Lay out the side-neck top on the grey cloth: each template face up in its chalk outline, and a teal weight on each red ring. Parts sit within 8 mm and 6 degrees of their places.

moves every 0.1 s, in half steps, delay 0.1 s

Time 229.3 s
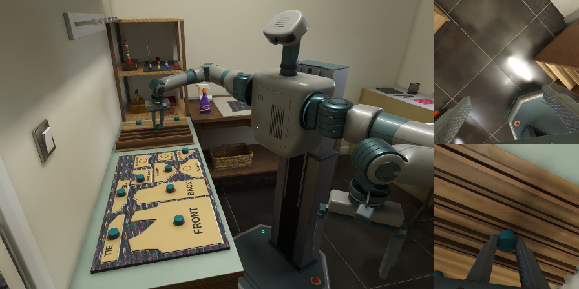C526 R412650618486595528411500455033e489577652 L573630358500600500408500540128e657573364

R559492317
R558492319
R558494321
R554496326
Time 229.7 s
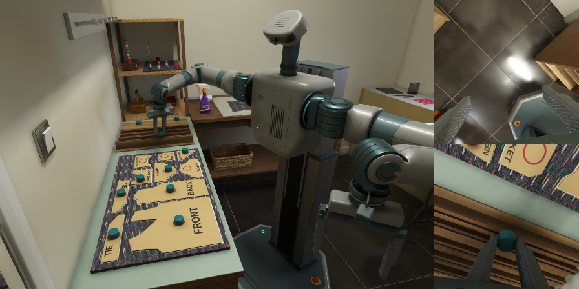C526 R420649590485595528411500455033e476577645 L573630358500600500408500540128e657573364

R551508342
R544522363e392502404
R535540394e415504417
R526554422
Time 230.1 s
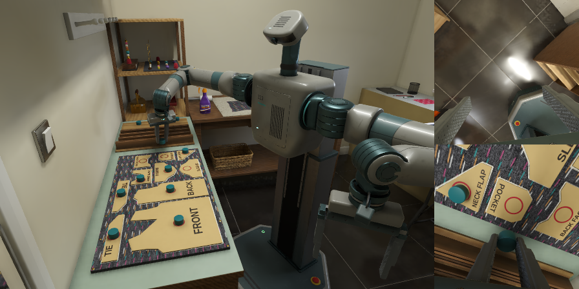C526 R427651566486595528411500455033e458577631 L573630358500600500408500540128e657573364

R516562455
R512562476
R505552491
R503536499
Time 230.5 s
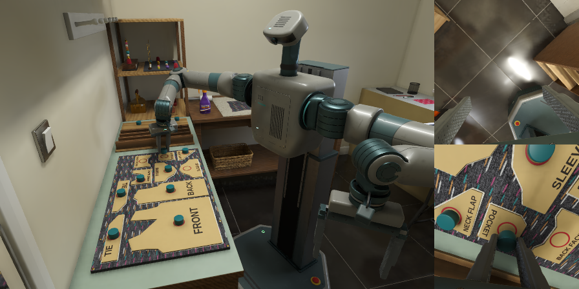C526 R430660558486595528411500455033e449579622 L573630358500600500408500540128e657573364

R502520501
R502510501500500500521
hold
hold
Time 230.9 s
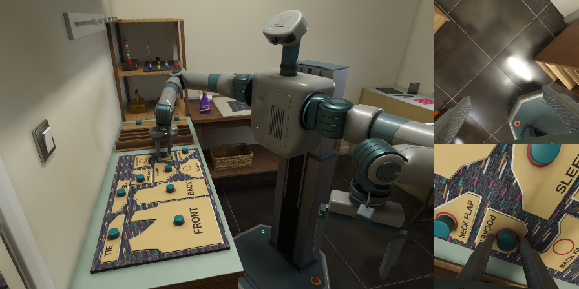C526 R430664558486595528411500455054e449580621 L573630358500600500408500540128e657573364

hold
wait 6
R501486504
R498472506
R490452520502500501500
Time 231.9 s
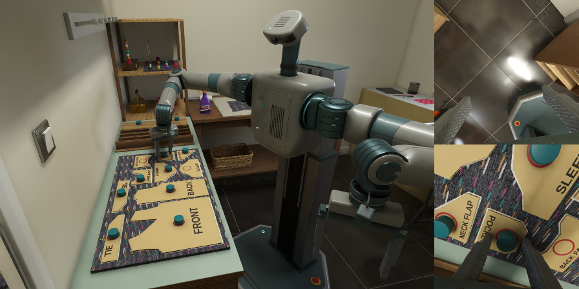C526 R430664558486595528411500455054e449580621 L573630358500600500408500540128e657573364

R480440538
R466438569504500501500
R451448596505500504500
R436464627507500504500
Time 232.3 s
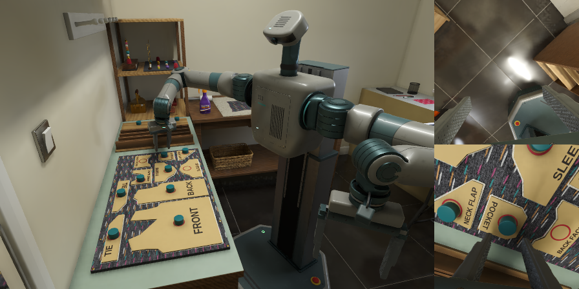C526 R427656562486595529411501455054e452578625 L573630358500600500408500540128e657573364

R423480648509500505500
R414488664511500505500
R409494671511500505500
R408496677510500507500
